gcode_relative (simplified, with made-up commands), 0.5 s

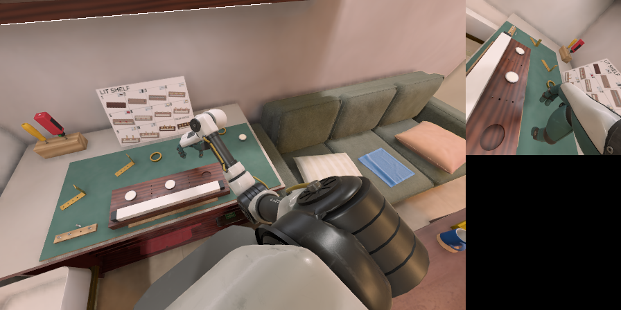R 520 -187 124, 3 3 -100, 65 76 4, 55, tips 15 12 124, 24 81 126, 7 81 126, -10 40 66, -21 39 60. Base. Head -38 52. Camera 54 -50 711, 48 -38 -79, -61 -79 0

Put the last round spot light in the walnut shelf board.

G91 G1 X2.0 Y-38.5 Z-4.3 A-0.1 B0.2 C-6.1 S54.7
M100 (base) 0.1 0.0 0.1
